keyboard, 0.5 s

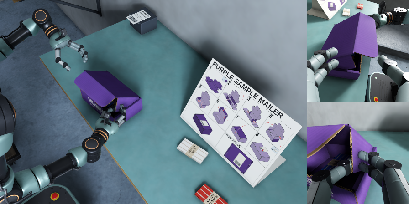R -145 1044 840, 34 15 93, 93 8 -36, 1, tips 0 -10 146, 12 8 147, -12 8 146. L -328 954 1014, 61 50 -61, -66 -11 -74, 71, tips 0 44 146, 12 -44 147, -12 -43 147. Base. Camera 1150, 0 77 64, 100 0 0

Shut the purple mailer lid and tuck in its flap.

R> s1 x1 middle 0 1 1 L> d58 f14 s38 e4 j2
